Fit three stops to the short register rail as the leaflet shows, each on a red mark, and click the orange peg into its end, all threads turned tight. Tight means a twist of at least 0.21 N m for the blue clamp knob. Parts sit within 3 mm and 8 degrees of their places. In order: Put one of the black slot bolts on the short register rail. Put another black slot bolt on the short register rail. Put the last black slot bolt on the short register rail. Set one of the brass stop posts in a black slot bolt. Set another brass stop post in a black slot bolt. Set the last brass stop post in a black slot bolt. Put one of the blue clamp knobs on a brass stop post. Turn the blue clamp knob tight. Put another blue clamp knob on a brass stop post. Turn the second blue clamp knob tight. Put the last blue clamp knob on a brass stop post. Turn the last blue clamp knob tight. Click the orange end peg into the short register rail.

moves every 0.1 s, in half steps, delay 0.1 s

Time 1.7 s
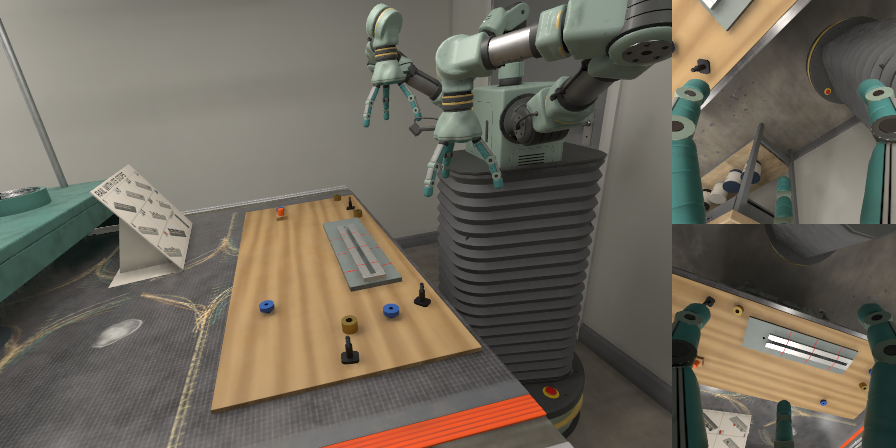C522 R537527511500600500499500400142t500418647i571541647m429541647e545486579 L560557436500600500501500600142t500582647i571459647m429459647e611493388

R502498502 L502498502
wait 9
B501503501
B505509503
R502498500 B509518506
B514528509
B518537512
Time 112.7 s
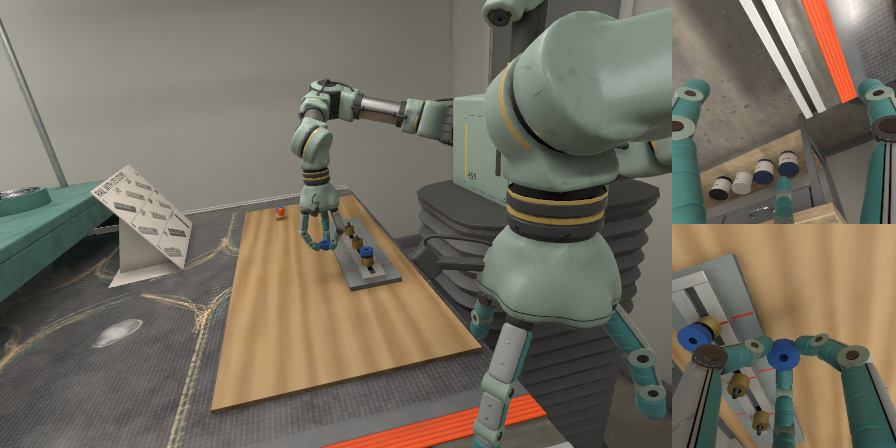C522 R485587444499600500414499552025t500480646i517510646m482511646e494509512 L534567309500600500482500598142t500582647i571459647m429459647e604502298

R573486578500398498500
R569492573500398498500i485488491m515490492
R559500562500398498500
R543508543502406500500
R527514527502420500500
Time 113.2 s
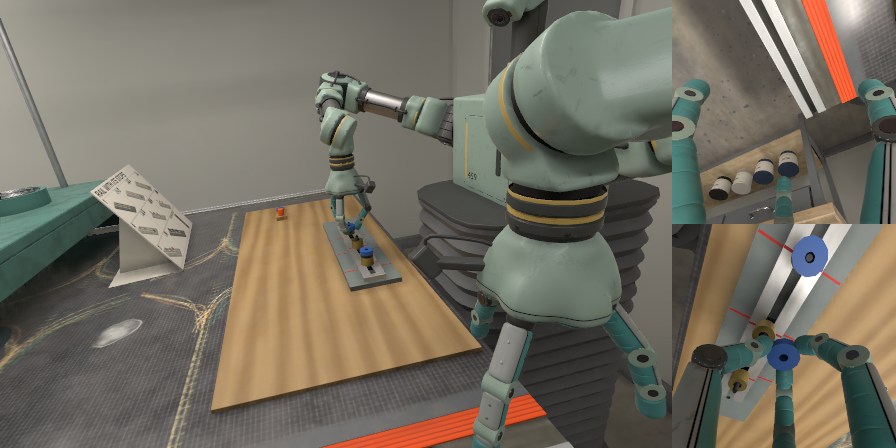C522 R501585461500600500405500470025t500480646i518510646m482511646e502505529 L534567309500600500482500598142t500582647i571459647m429459647e604502298

R514512515500444500500
R507506507500470498500
hold
hold
hold
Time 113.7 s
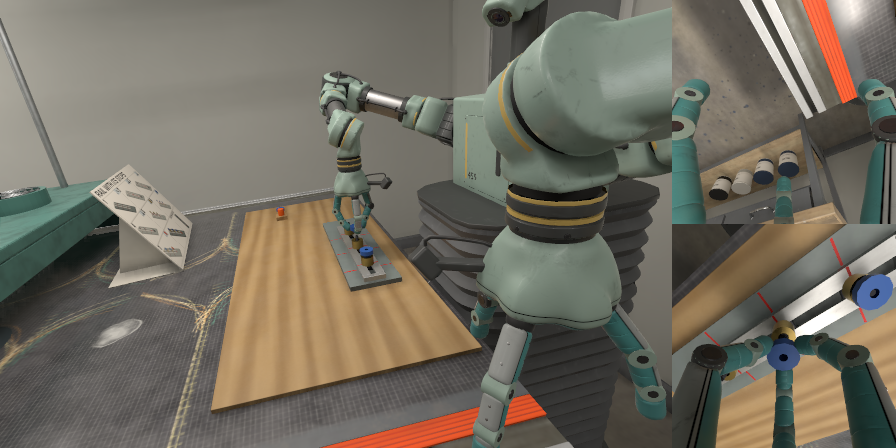C522 R504587463500600500419500441025t500480646i518510646m482511646e503505530 L534567309500600500482500598142t500582647i571459647m429459647e604502298

R502500502
R500504502
R500508502
R500510502
R502510502m514489493
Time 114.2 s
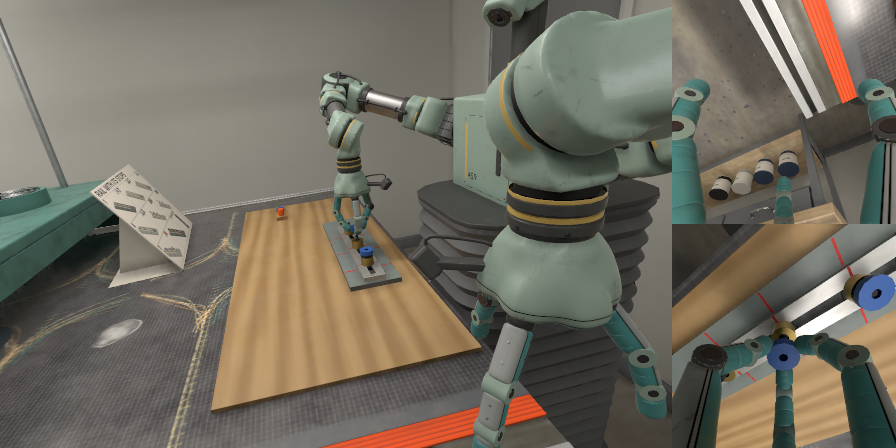C522 R503588463501600500419500441025t500480646i518510646m482511646e502505530 L534567309500600500482500598142t500582647i571459647m429459647e604502298

R502510502
R502512504
R502512504t500513494i486490492m513490493
R502512502t500511495i488491493m511492494
R500510502t500510496i490492494m510493495
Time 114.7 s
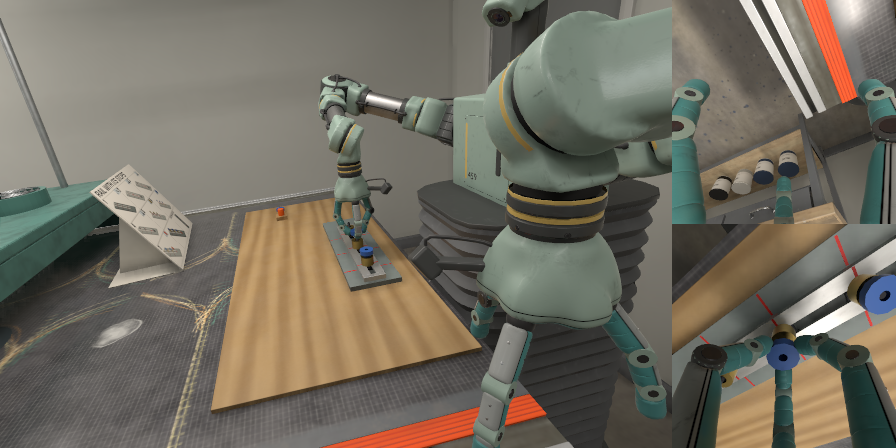C522 R503591463501600500419501442025t500479646i517510646m482510646e501507529 L534567309500600500482500598142t500582647i571459647m429459647e604502298

R500506502t500509496i491492495m509493495
Ri492493495m508494496
hold
Ri491493495
Rt500511496i489492495m510493495
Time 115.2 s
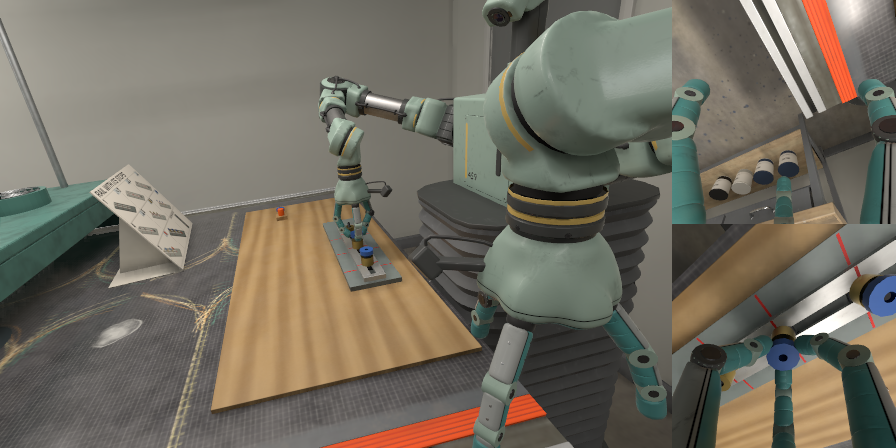C522 R503592463500600500419500442026t500479646i518510646m482510646e501508529 L534567309500600500482500598142t500582647i571459647m429459647e604502298

R502500502500510500500t500512495i488491494m511492494
R502500502500550500500
R502500504500594500500t500511495
R502500504500626500500m510492495
R502500504500638500500
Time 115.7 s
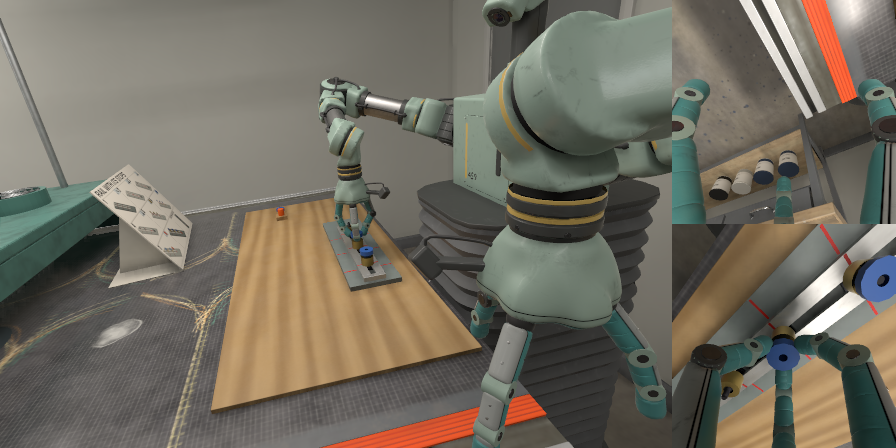C522 R503592463500600500407500463025t500479646i518509646m482510646e501509529 L534567309500600500482500598142t500582647i571459647m429459647e604502298

R502500502500640502500
R502500502500640502500
R502500502500640500500e496524504
R502500502500640500500
R502500502500640500500
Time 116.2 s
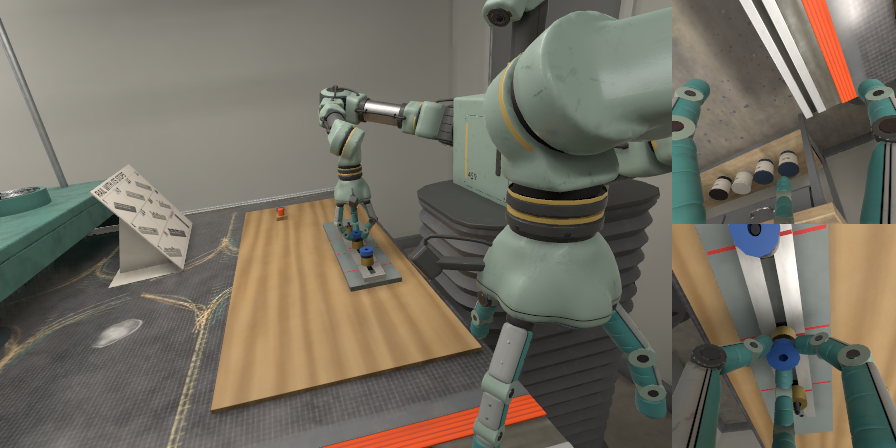C522 R503592463500600500420500560025t500479646i518509646m482510646e500515531 L534567309500600500482500598142t500582647i571459647m429459647e604502298

R502500502500640500500m511491494
R500500502500642500500
R500500504500642500500
R500500504500642502500
R502500502500640502500
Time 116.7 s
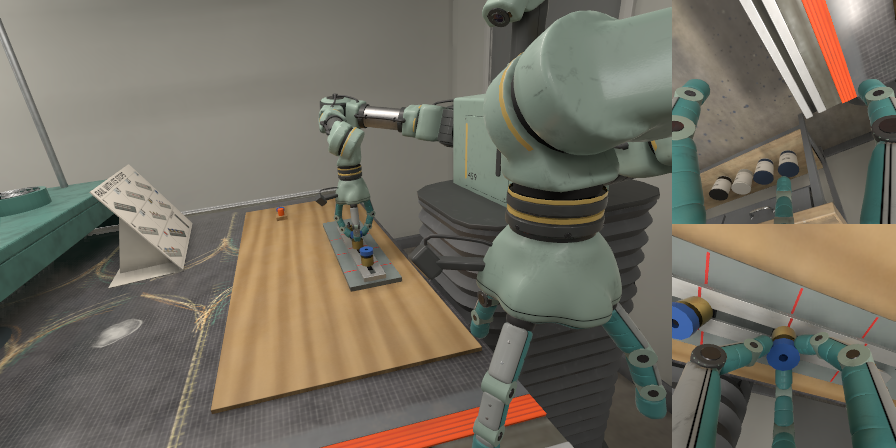C522 R503592463501600500512500599025t500479646i518509646m482510646e499521532 L534567309500600500482500598142t500582647i571459647m429459647e604502298

R502500502500640500500
R502500502500640500500t500512495m511491494
R500500504500640500500i487492493
R500500504500640500500e498530502
R500500504500640500500
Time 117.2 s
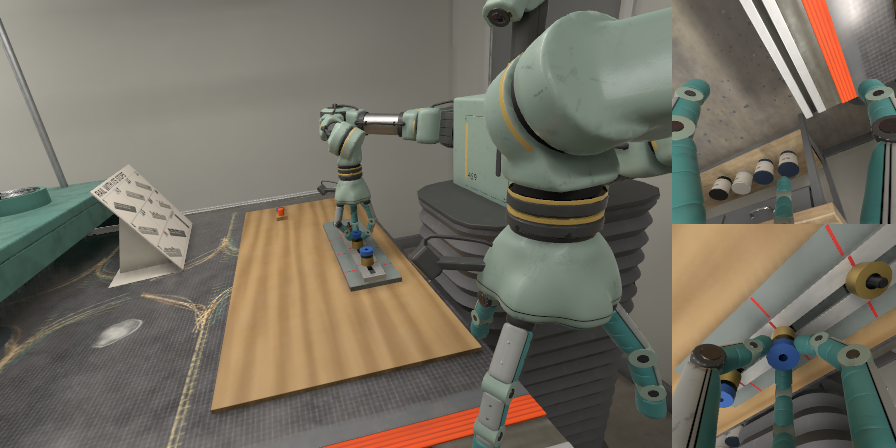C522 R503592463500600500595500530025t500479646i518509646m482510646e499530534 L534567309500600500482500598142t500582647i571459647m429459647e604502298

R500502504500640500500
R502502504500638500500
R502500504502638500500
R500500504502640500500
R500500502500640500500
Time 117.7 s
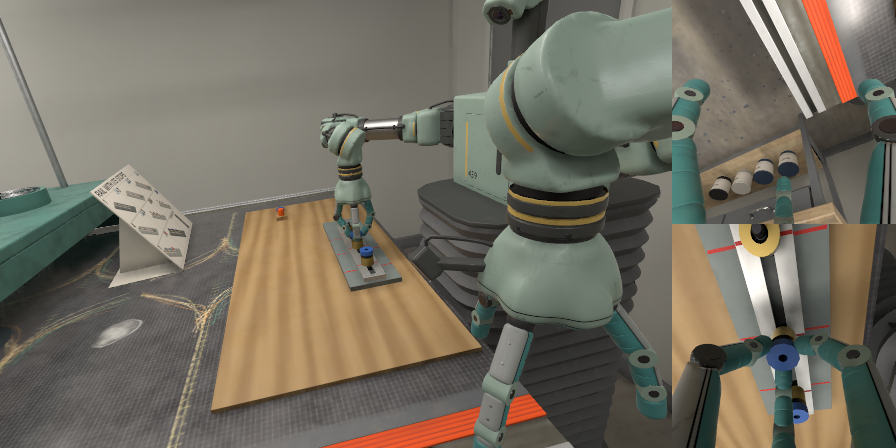C522 R503592463500600500574500433025t500479646i518510646m482510646e499537533 L534567309500600500482500598142t500582647i571459647m429459647e604502298

R500502502500640500500
R502502504500634500500t500509496i491493496m508493496
R502500504500612500500t500503499i497498499m502498499e500528496
R502500504500584500500t500499500i501500500m499500500
R502500504500550500500t500498500i502501500m498501500
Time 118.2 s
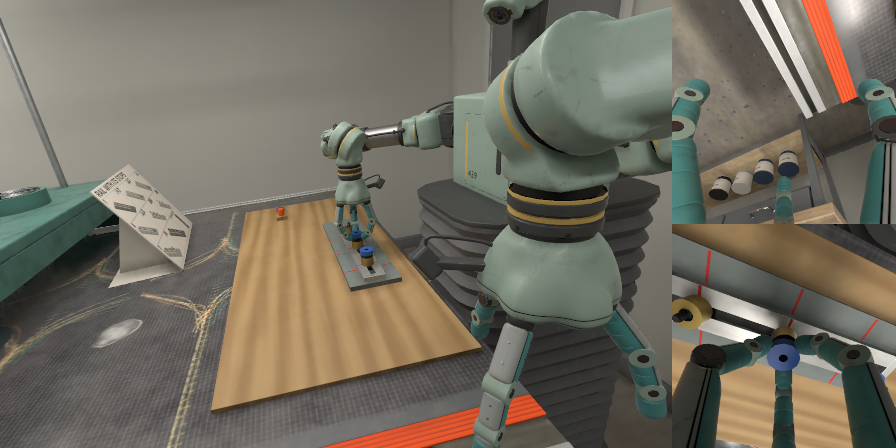C522 R503592463500600500494500400026t500479646i518510646m481510646e499544533 L534567309500600500482500598142t500582647i571459647m429459647e604502298

Rt500496500i502502500m497501500
R502500502t500495500i503503500m496502500
Rt500495500i504503500m496502500
hold
Rm498501500
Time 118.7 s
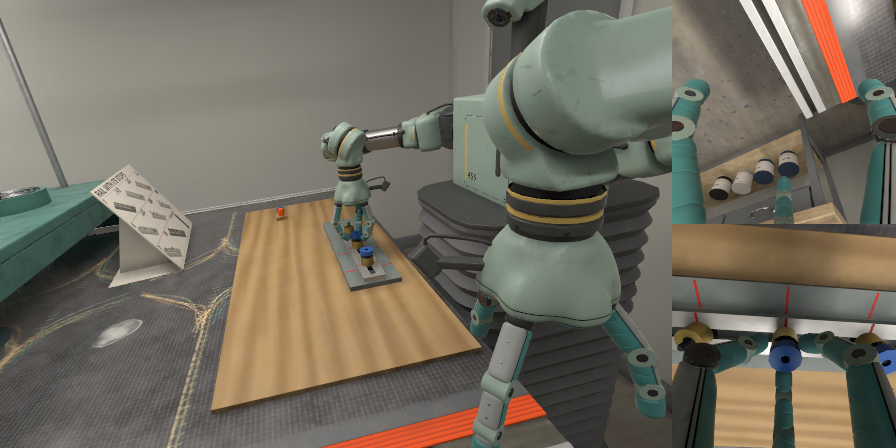C522 R503593464500600500472500404036t500473646i522513646m477513646e499545533 L534567309500600500482500598142t500582647i571459647m429459647e604502298

hold
R502498502500470500500
R502498502500426500500
R500496502500386500500
R500496502500368500500
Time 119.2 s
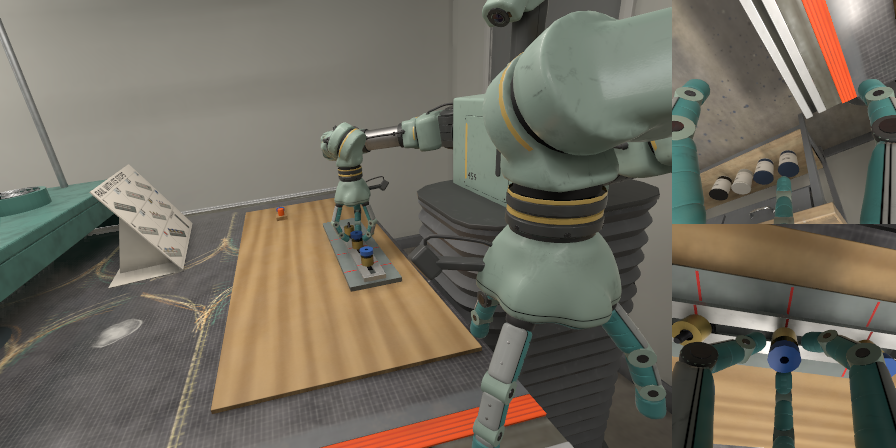C522 R503593463500600500488500401040t500472646i524514646m475514646e499544533 L534567309500600500482500598142t500582647i571459647m429459647e604502298

R500496502500364500500
R502498502500362500500
R502498502500362500500
R502498504500362500500
R502496504500362500500
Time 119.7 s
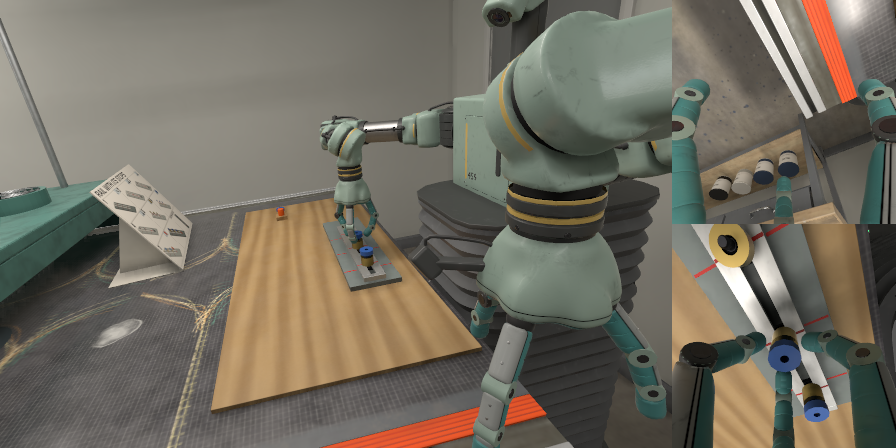C522 R503593463500600500578500437040t500472646i524514646m475514646e498536533 L534567309500600500482500598142t500582647i571459647m429459647e604502298

R502496502500362498500
R502498502500360498500
R502498502500360500500
R502498502498360500500e504460498
R502496502498362500500
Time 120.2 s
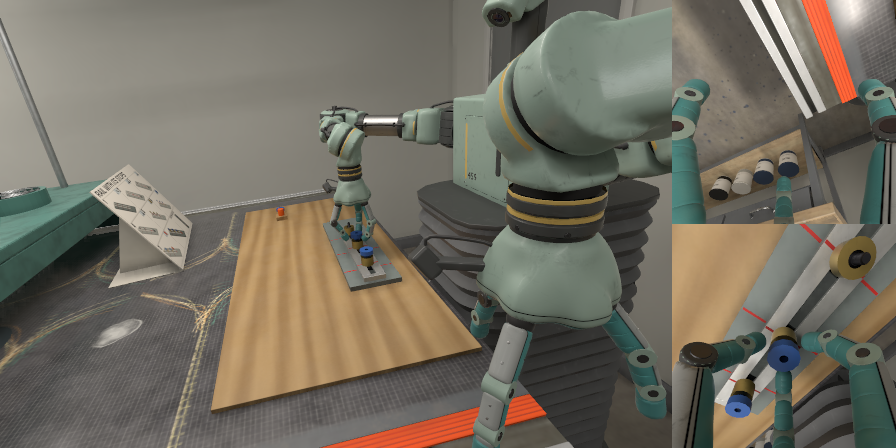C522 R503592463500600501593500536040t500472646i524514646m475514646e499529533 L534567309500600500482500598142t500582647i571459647m429459647e604502298

R500496502498362500500
R500496502500362500500
R502498502500362500500
R502498502500362500500
R502498502500362500500
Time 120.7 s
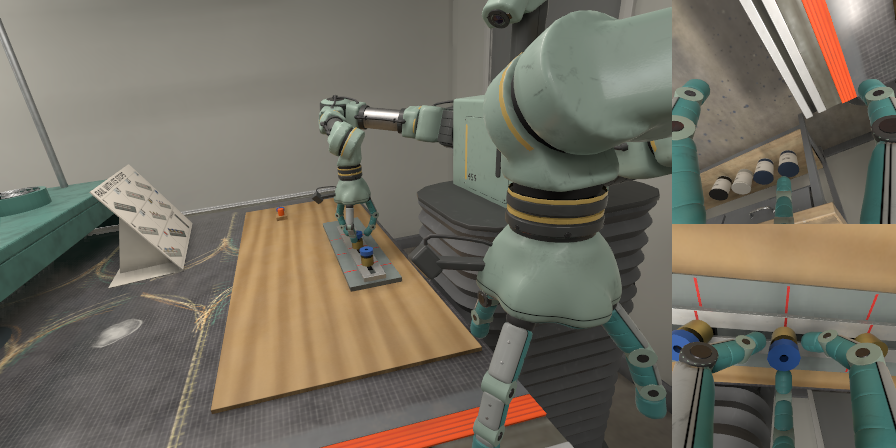C522 R503592463500600500516500599040t500472646i524514646m475514646e499521532 L534567309500600500482500598142t500582647i571459647m429459647e604502298

R500498502500362500500
R502496502500362500500
R502496502500360498500
R502496502500360500500
R502498502500362500500e501472492
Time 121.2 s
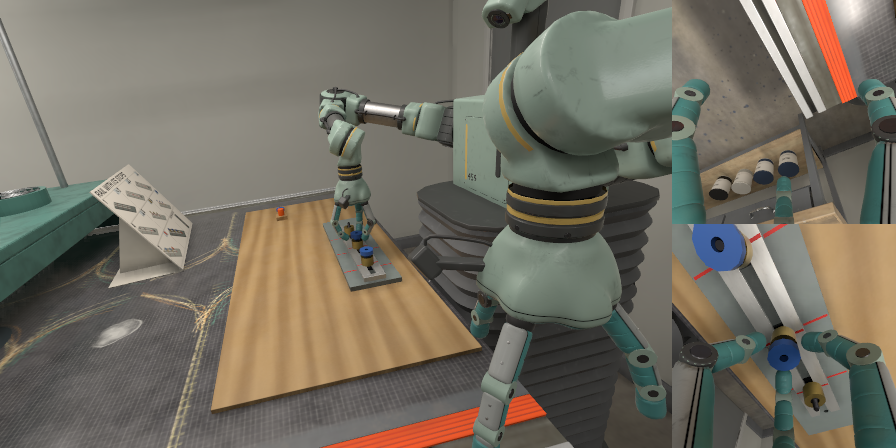C522 R503592463500600500423500564040t500472646i524514646m475514646e500515531 L534567309500600500482500598142t500582647i571459647m429459647e604502298

R500498502498362500500
R500498502500362498500
R500498502500362498500t500504500i497498500m504498500
R502498502500362500500
R502496502498390500500t500504500i497498500
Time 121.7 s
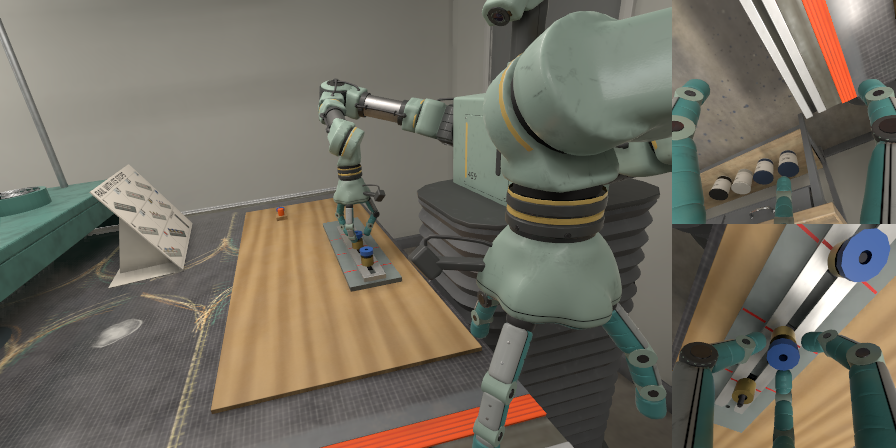C522 R503592463500600500406500466039t500473646i524514646m476514646e501510529 L534567309500600500482500598142t500582647i571459647m429459647e604502298

R502498504500434500500t500504500i497498500m504498500
Rt500504500i497498500m504498500
Rt500502499i496498499m504498499
R502498502t500511495i486492493m514492493
Rt500518491i477487486m523487486
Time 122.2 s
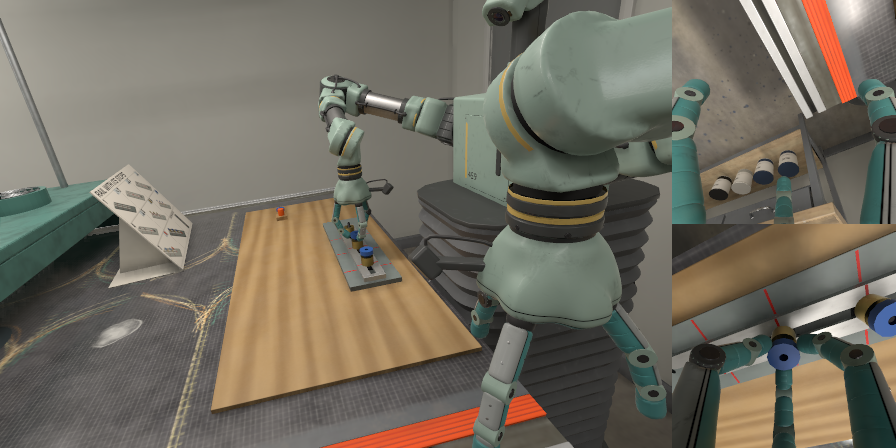C522 R503592463500600500434500425029t500478646i520511646m481511646e501507529 L534567309500600500482500598142t500582647i571459647m429459647e604502298

Rt500518491i477487486m523487486
R502498502500524500500
R502496502500568500500e498506502
R502496502500610500500
R502498502500632500500m521486487
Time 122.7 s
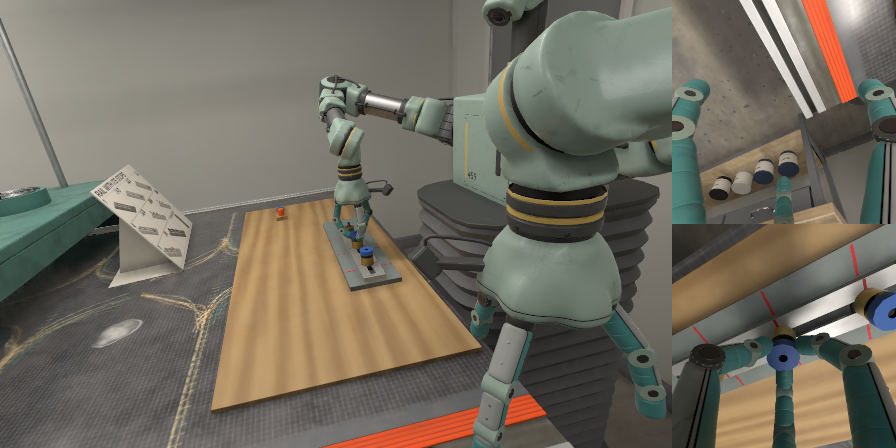C522 R503592463500600501418501442025t500480645i518510645m483511645e501508529 L534567309500600500482500598142t500582647i571459647m429459647e604502298

R502498502500638502500
R502498502500638502500
R502498502500638502500
R502498502498640500500
R502496502498640500500
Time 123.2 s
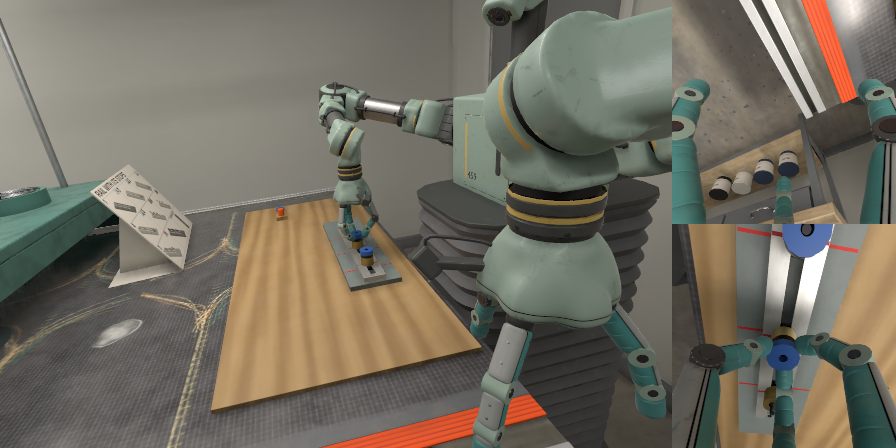C522 R503592463500600501405500530025t500480645i518510645m483510645e500513530 L534567309500600500482500598142t500582647i571459647m429459647e604502298

R502496502500640500500e497524506
R502496502500638500500
R502498502500638500500
R502498502500638502500
R502498502500640502500
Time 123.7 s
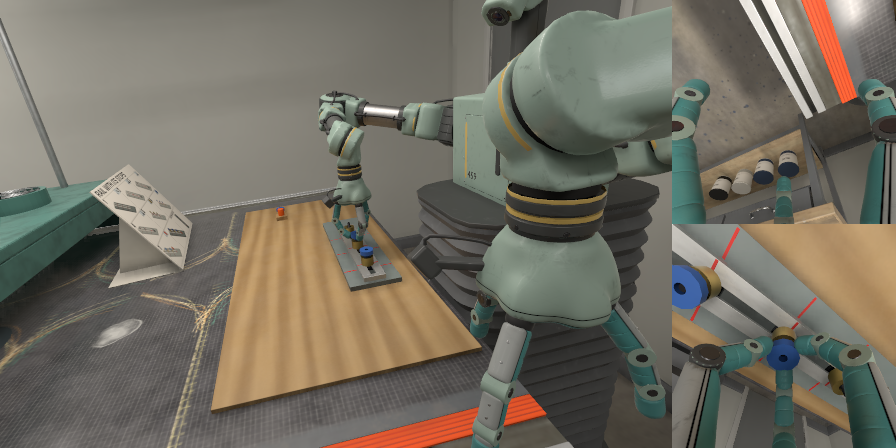C522 R503592463500600500478500598025t500480645i518510645m483510645e499519532 L534567309500600500482500598142t500582647i571459647m429459647e604502298

R502496502500640500500
R502498502500640500500e498524500
R502498502500638500500
R502496502500638500500
R502496502500638500500
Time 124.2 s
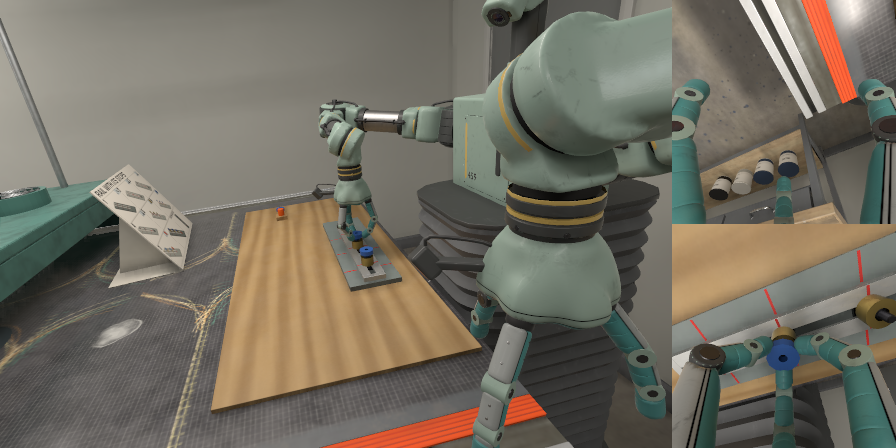C522 R503592463500600500573500568025t500480645i518510645m483510645e499525533 L534567309500600500482500598142t500582647i571459647m429459647e604502298

R500498502500640500500
R500498500500640500500m521485486
R502498500500640500500
R502496502500638502500
R502496502500638500500
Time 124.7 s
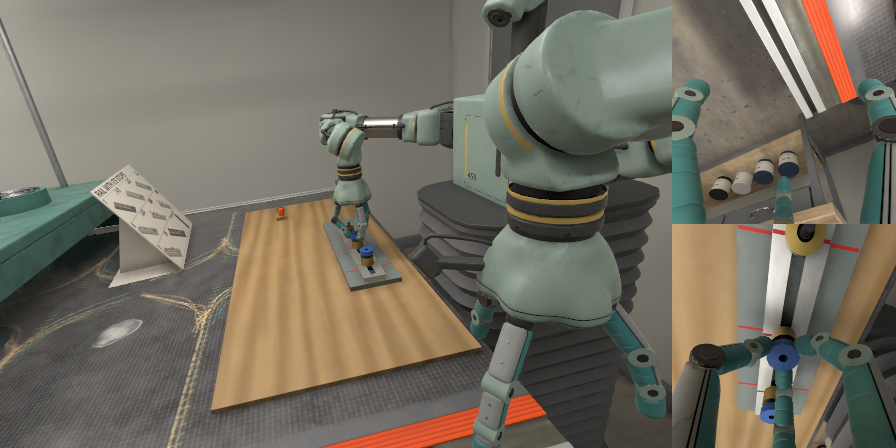C522 R503592463500600500596500471025t500480645i518510645m483510645e499533533 L534567309500600500482500598142t500582647i571459647m429459647e604502298

R502498502500638500500
R500498502500640500500
R500498502500626500500t500509496i488494494m511492494
R500498502500602500500t500499500i499500500m501500500
R502496502500570500500t500498500i501501500m499501500
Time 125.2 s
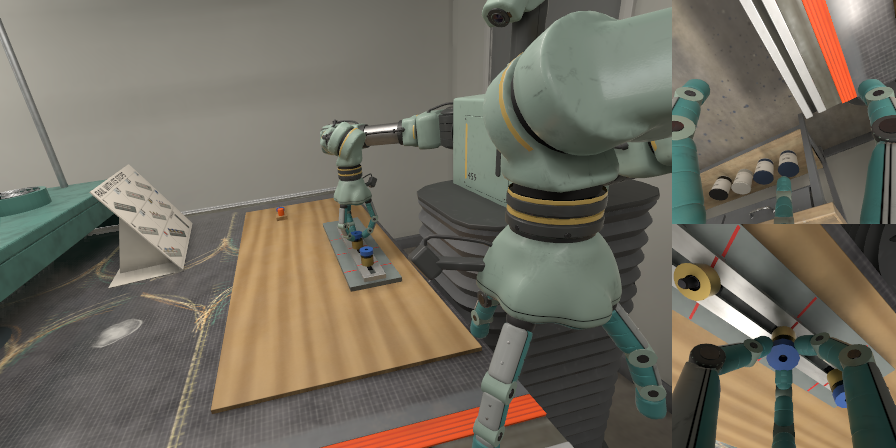C522 R503592463500600500517500401025t500479645i518510645m482510645e498542533 L534567309500600500482500598142t500582647i571459647m429459647e604502298

Rt500498500i502501500m498501500
R502498502500514500500t500497500i503502500m497501500
hold
Rt500499500
Rt500498500i502501500m497502500
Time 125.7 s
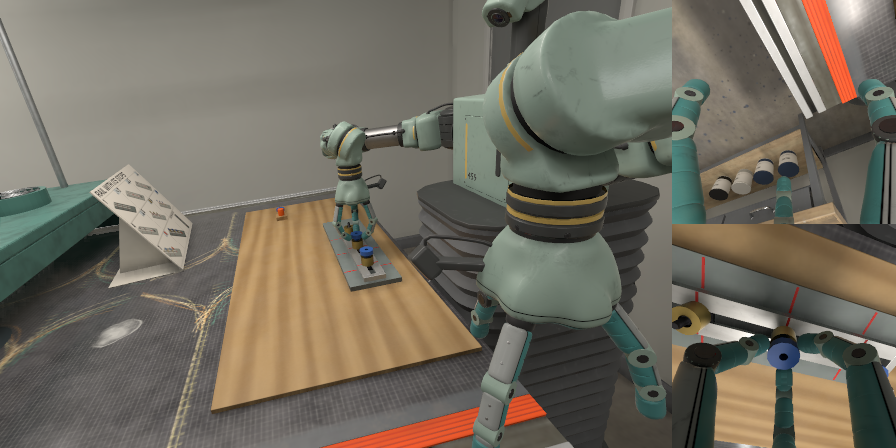C522 R503592463500600500494500400033t500475646i521512646m480512646e498543533 L534567309500600500482500598142t500582647i571459647m429459647e604502298

R502498502500476500500t500498501i502502501
R502498502500432500500t500497501m497502501
R502498502500390500500
R500498504500368500500i501501500
R502498504500362500500
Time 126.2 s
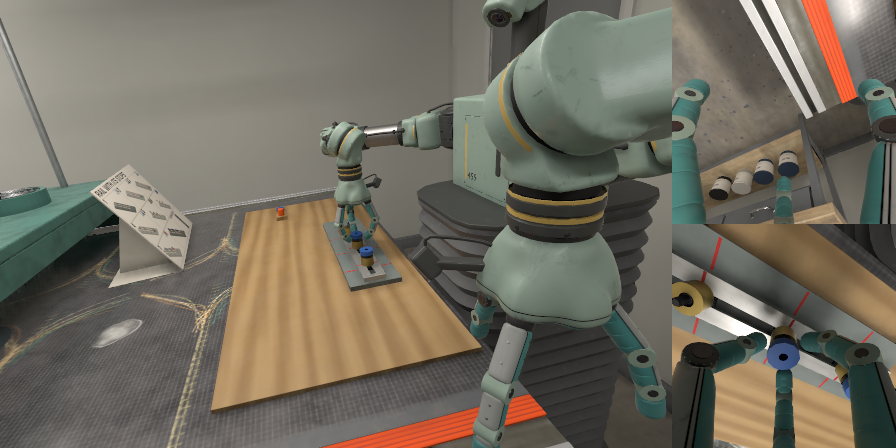C522 R503592463500600500526500403039t500472646i524513646m476514647e498541533 L534567309500600500482500598142t500582647i571459647m429459647e604502298

R502498504500362500500e500456502 Le496496500
R502498502500362500500
R502498502498362500500
R502498502498362500500
R502496502498362500500
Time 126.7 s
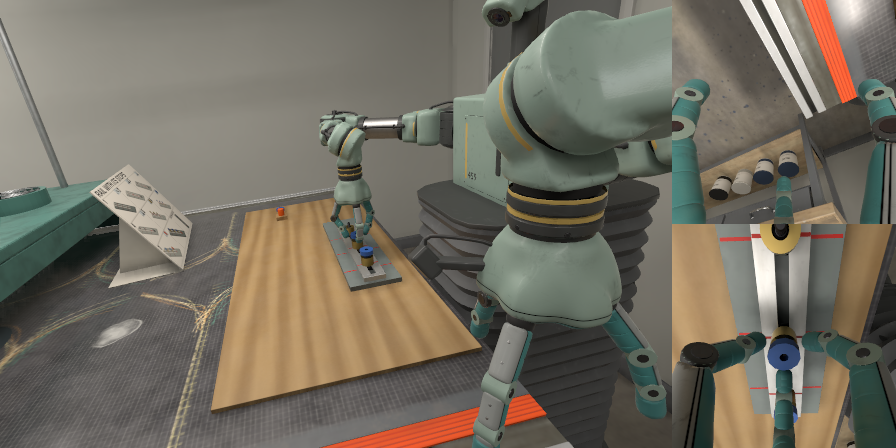C522 R503592463500600500596500473040t500472647i524514646m476514647e498532533 L534567309500600500482500598142t500582647i571459647m429459647e604502298

R500496502500362500500
R500498502500360500500
R500498502500360500500
R502498504500360500500
R502498504500362500500
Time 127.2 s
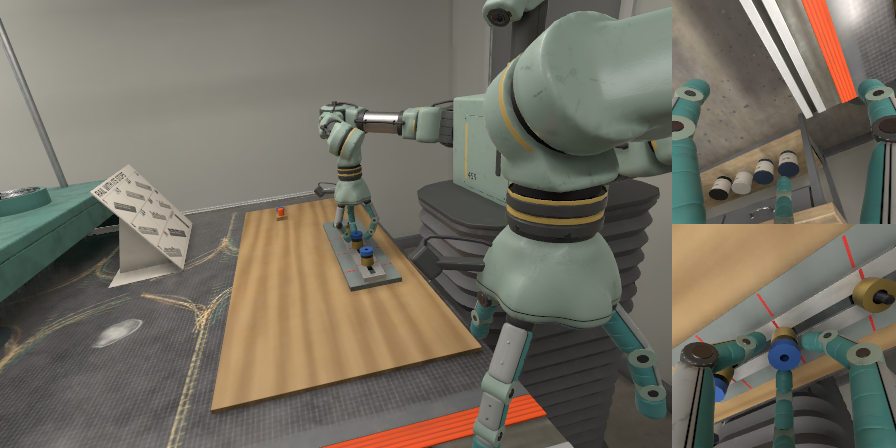C522 R503592463500600500572500570040t500472647i524514646m476514647e499525533 L534567309500600500482500598142t500582647i571459647m429459647e604502298

R502498504500362500500
R502498502498362500500e504468496
R502498502498362500500
R502498502500362500500
R502498502500362500500
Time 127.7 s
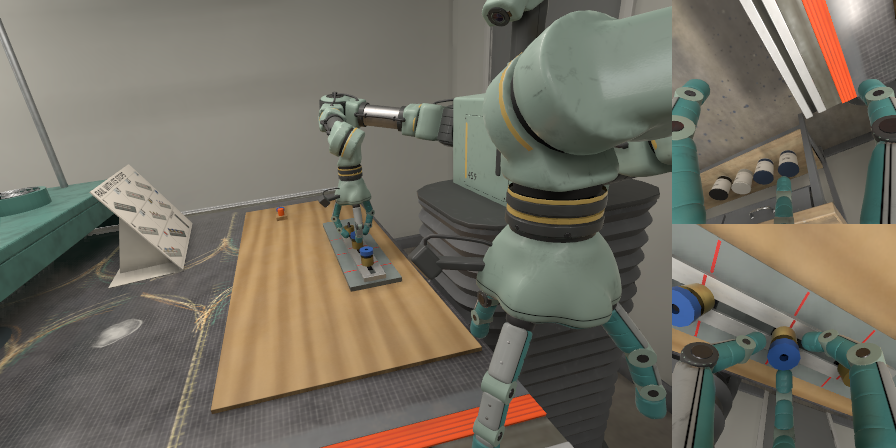C522 R503592463500600500476500597040t500472647i524514646m476514647e500518532 L534567309500600500482500598142t500582647i571459647m429459647e604502298

R500498502500362500500
R500496502500360500500
R500498504500360500500
R502498504500362500500
R502498502500362498500t500505500i496498500m505497500
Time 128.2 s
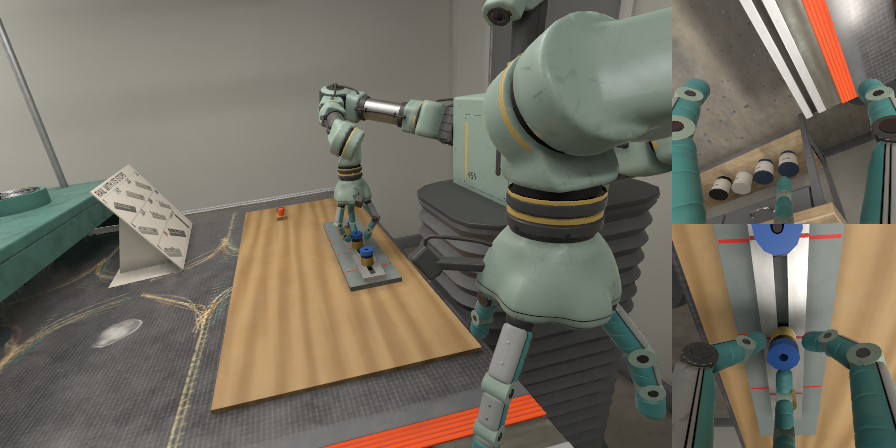C522 R503592463500600500402500518040t500472647i524514646m476514647e500512530 L534567309500600500482500598142t500582647i571459647m429459647e604502298

R502498502500362500500
R502498502500386500500t500505500
R502498502500430500500t500504500i496498500m504498500
Rt500502499i498499499m503498498
Rt500508497i490494496m512493495
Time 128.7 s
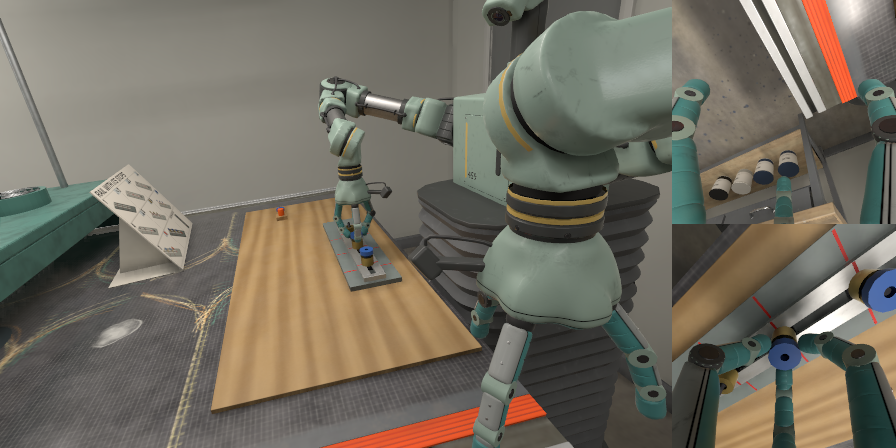C522 R503592463500600500418500443030t500478647i520512646m480511647e501508529 L534567309500600500482500598142t500582647i571459647m429459647e604502298

Rt500509496i488493494m514492493
Rt500510496i487493494
R502496502500524500500m513493494e500500500
R502496502500568500500
R502498502500610500500m512494494
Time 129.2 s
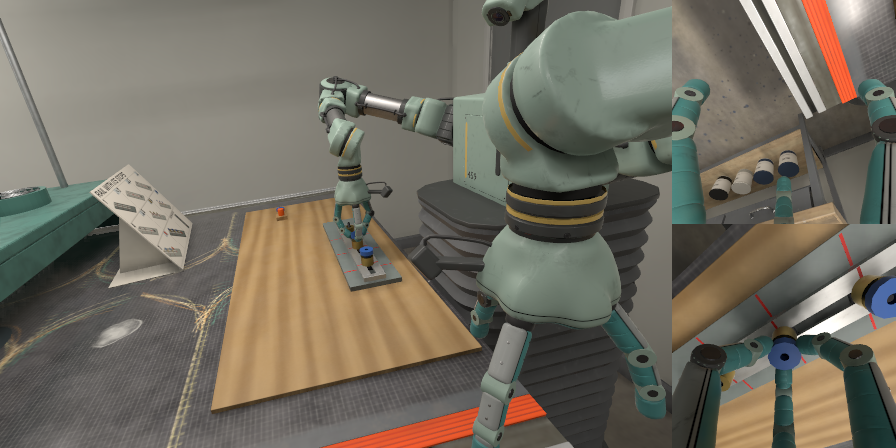C522 R503592463500600500418500442025t500480646i519511646m482510646e501508529 L534567309500600500482500598142t500582647i571459647m429459647e604502298

R502498502500632500500t500508497i489494495
R502498504500638502500
R500498502500638502500t500509496i487494494m512492494
R500498502500638502500t500511495i485493493m513491493e497522508
R500498502500640500500t500512495i483493492m515491492
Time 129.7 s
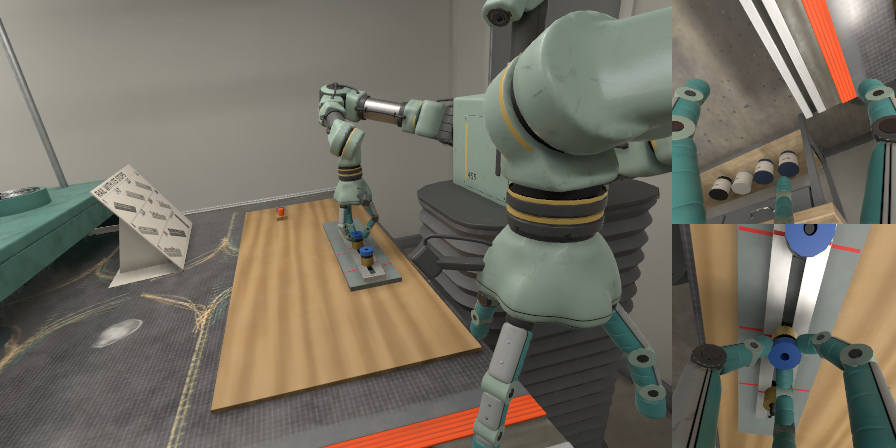C522 R503592463500600501404500529025t500480646i519510646m483510646e500513530 L534567309500600500482500598142t500582647i571459647m429459647e604502298

R500498504500640500500
R500498502500640500500
R500498504500638502500
R500498504500638502500
R502498504500638502500
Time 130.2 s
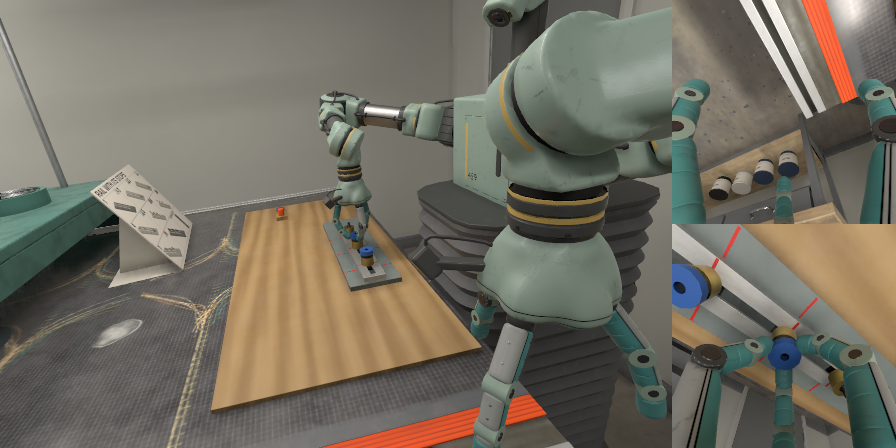C522 R503593463501600500477500597025t500480646i519510646m483510646e500519532 L534567309500600500482500598142t500582647i571459647m429459647e604502298

R500498504500640500500t500511495i485493493m514492493e498522502
R500498504500640500500
R500496504500640500500
R500498504502640500500
R500498504502638500500i487493493m515493493
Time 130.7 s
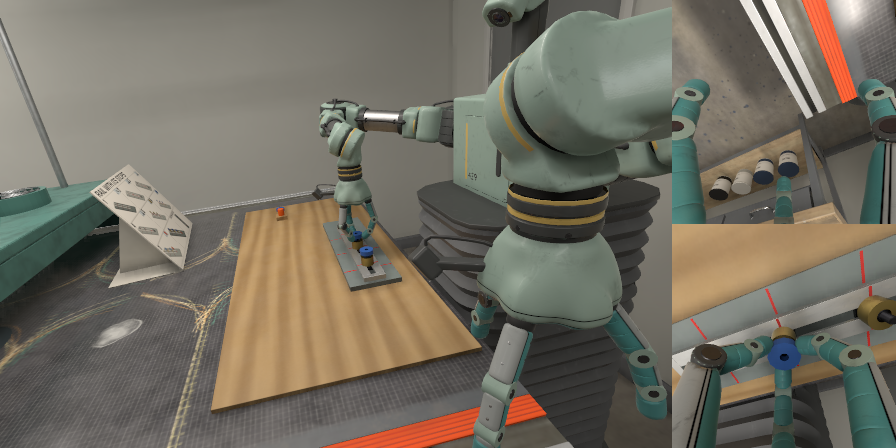C522 R503593463500600500573500569025t500480646i518511646m482509646e499525533 L534567309500600500482500598142t500582647i571459647m429459647e604502298

R500498504502638500500
R502498504500638500500
R503498506500640500500
R503498506500640500500
R503498506502640500500
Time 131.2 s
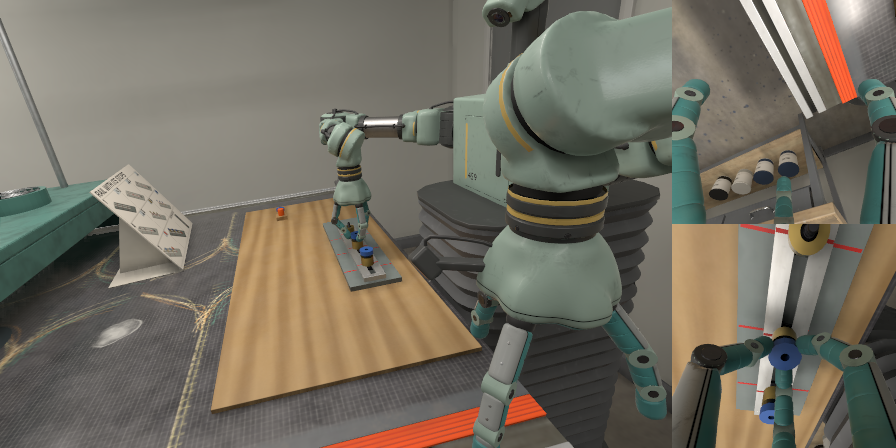C522 R503593463500600500596500472025t500480646i519511646m482510646e499532534 L534567309500600500482500598142t500582647i571459647m429459647e604502298

R502498504502638500500
R504498504502638500500
R504498504500638500500
R504498504500626500500t500505498i492496497m507496497
R502498504500604500500t500499500i499500500m500499500
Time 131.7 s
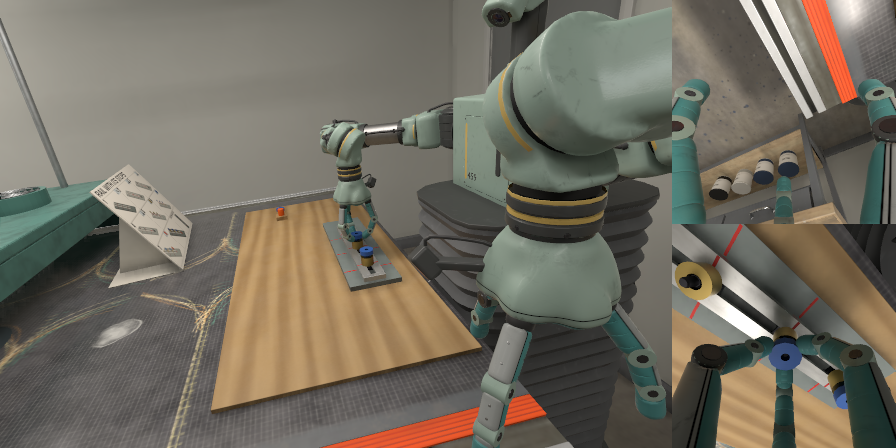C522 R503593463500600500524500403025t500480645i519511646m483510646e499541533 L534567309500600500482500598142t500582647i571459647m429459647e604502298

R502498502500570500500t500498500i501501500m499501500
R502498502500538500500t500497500i502501500m498501500
Rt500497500i503502500m497502500
Rt500495500i504503500m494503500
Rm495502500
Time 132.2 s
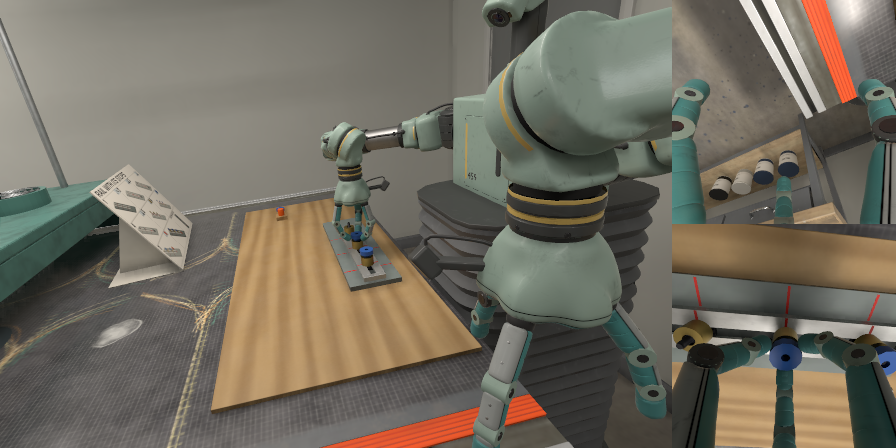C522 R503593464500600500474500404031t500477646i521512646m480512647e499545533 L534567309500600500482500598142t500582647i571459647m429459647e604502298

Rt500496501
hold
R502498502500492500500
R502498502500454500500
R502498502500408500500
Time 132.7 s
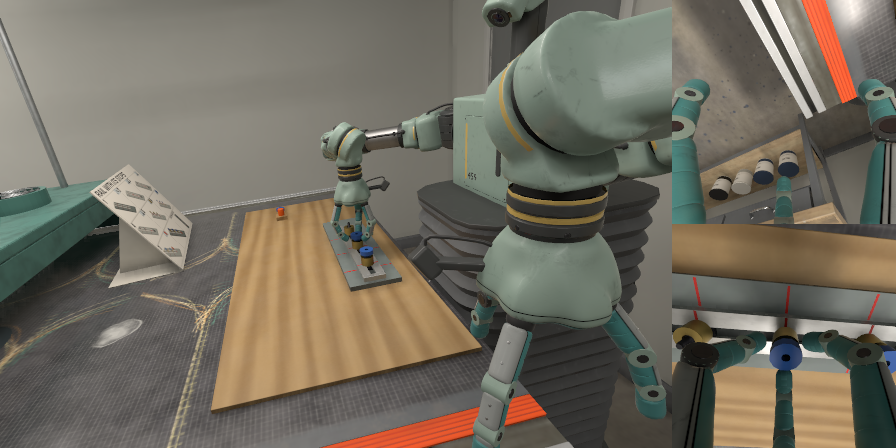C522 R503593463500600500476500403041t500472647i524514646m476514647e499544533 L534567309500600500482500598142t500582647i571459647m429459647e604502298

R502498502500376500500
R502496502500364500500e499454506
R502496502500362500500
R500496502500362500500
R502498502500362500500
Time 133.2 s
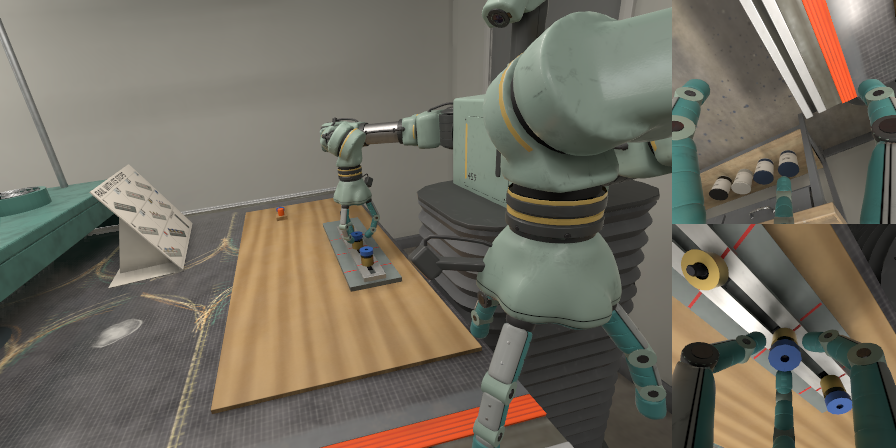C522 R503593463500600500555500416041t500472647i525515646m475514647e498537533 L534567309500600500482500598142t500582647i571459647m429459647e604502298

R502498502498362500500
R502498502498362500500
R502498502500362500500
R502498502500362500500
R502498502500360500500
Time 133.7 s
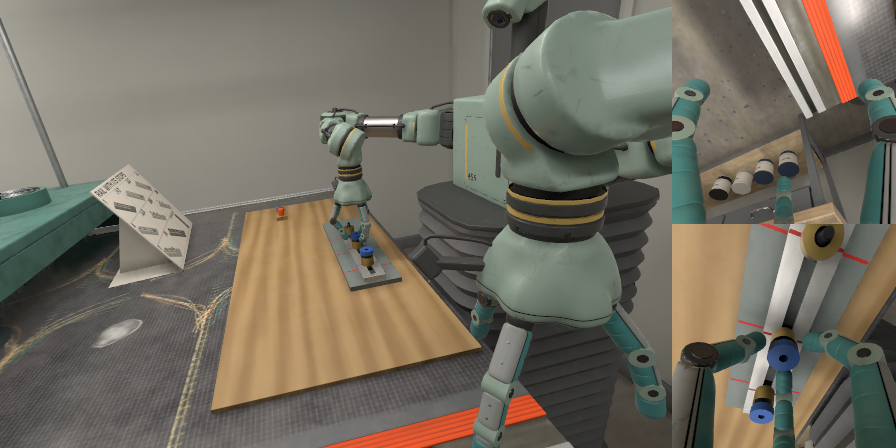C522 R503593463500600500600500504041t500472647i525515646m475514647e499530533 L534567309500600500482500598142t500582647i571459647m429459647e604502298

R500498502500360500500
R500498502500362500500e502464496
R500498502500362500500
R502496502500362500500
R502498502500362500500
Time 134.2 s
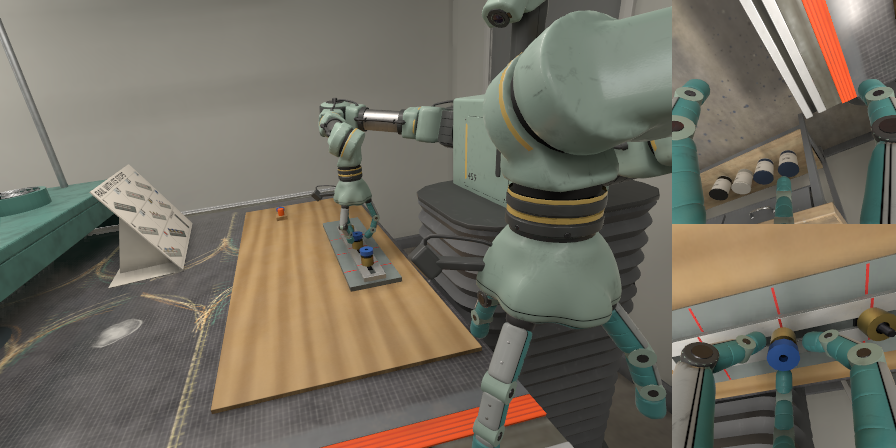C522 R503593463500600500546500589041t500472647i525515646m475514647e499523532 L534567309500600500482500598142t500582647i571459647m429459647e604502298

R502498502500362500500
R502498504500362498500
R502498504500360498500
R502498502498360498500
R502498502498360500500
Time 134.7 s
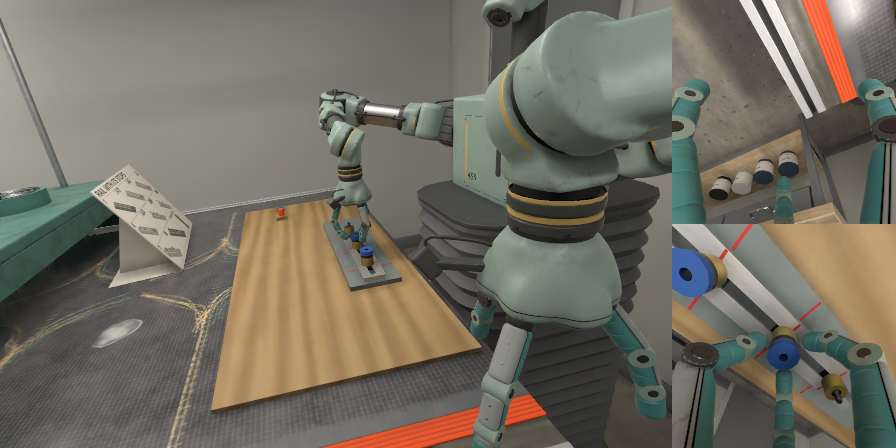C522 R503593463500600501447500585041t500472647i525515646m475514647e500517531 L534567309500600500482500598142t500582647i571459647m429459647e604502298

R502498502500362500500e503468490
R502498502500362500500
R500498500500362500500
R500498502500362500500t500505500i498498501m504498500
R502498502500362500500i497498501
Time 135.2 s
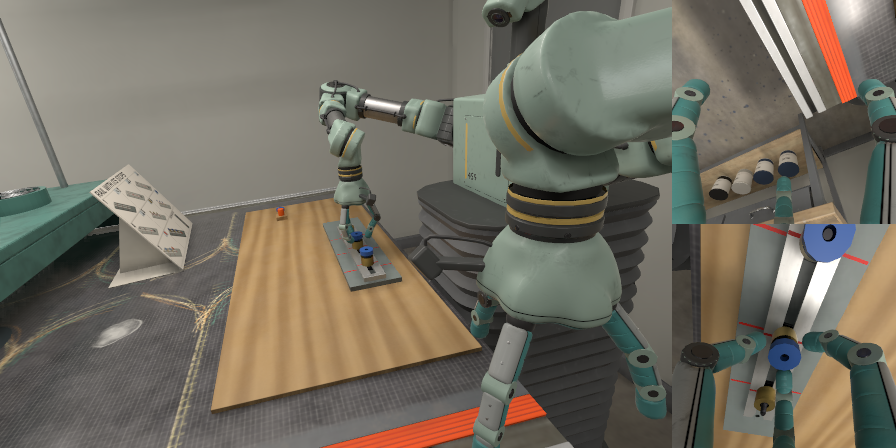C522 R503593463500600500400500497041t500472647i525515646m475514647e500510529 L534567309500600500482500598142t500582647i571459647m429459647e604502298

R502496502500368500500t500505500m504497500
R502498502500406500500t500504500i495497500m504497500
Rt500503499i496498498m503498499
Rt500510496i487492494m512493494
Rt500510496i488493494m513493494
